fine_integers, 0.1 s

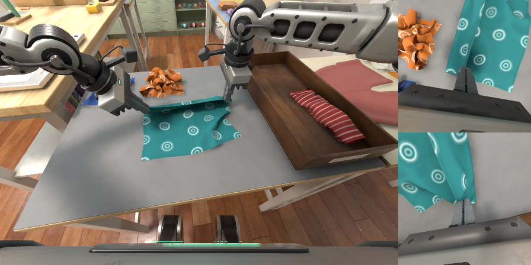R 494 -91 52, 10 4 -99, 98 17 11, 2. L 425 161 60, 27 -38 -89, -95 -26 -18, 2. Base. Head 0 53. Camera 114 0 351, 61 0 -80, 0 -100 0
49427,-9104,5239,19819,23610,1430,235,42521,16113,6018,22885,-18331,6981,165,0,0,0,9,9205

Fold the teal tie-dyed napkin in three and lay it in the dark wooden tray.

49068,-9215,7742,20045,23854,1198,518,42789,16149,8921,22405,-18165,6482,0,2,6,2,5,9201
